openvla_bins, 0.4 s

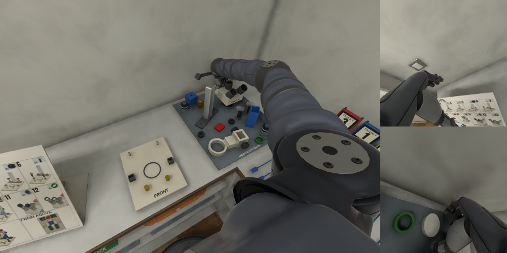R 171 -217 948, 34 59 73, -3 -77 64, 47, tips 15 4 124, 15 89 126, 6 44 74, -10 40 66, -22 39 60. L -475 -8 267, 0 64 77, 65 59 -49, 96, tips 15 12 123, 21 -106 124, 4 -106 125, -13 -107 122, -28 -104 102. Base. Head -40 50. Camera 644, 0 -64 -77

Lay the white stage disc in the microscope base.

128 130 131 128 128 128 125 128 128 128 128 128 128 128 128 128 128 128 128 128 128 128 128 128 128 128 128 128 255 128 128 128 128 128 128 128 128 128 128 128 128 128 128 128 128 128 128 128 128
